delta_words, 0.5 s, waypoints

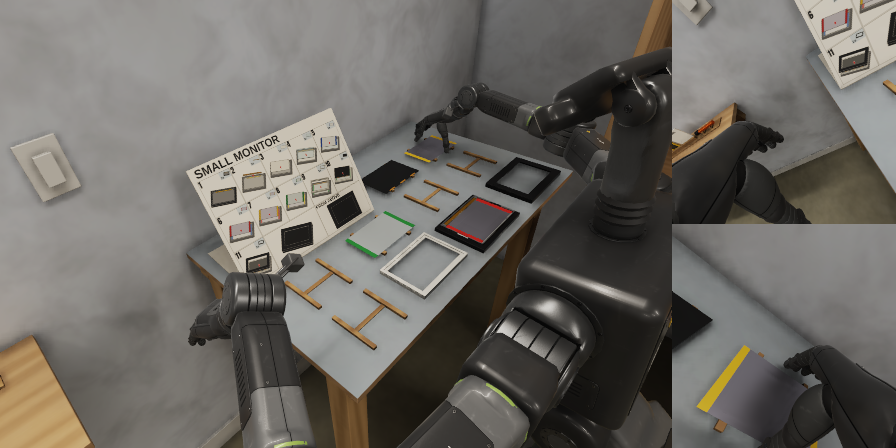R 275 679 1272, -7 100 5, -71 -8 70, 96, tips 15 -14 122, 21 103 125, 4 108 125, -13 108 121, -27 103 103. L -214 603 442, 0 100 0, 82 0 -57, 96, tips 15 12 123, 21 -106 124, 4 -106 125, -13 -107 122, -28 -104 102. Base. Camera 706, -4 62 79, 100 7 0

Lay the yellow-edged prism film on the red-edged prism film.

R down 14 away 1 close 1t500500500i500504498m500500500r500500500l500502498 L right 0 tipaway 0t500500500i500500500m500500500r500500500 B500500500
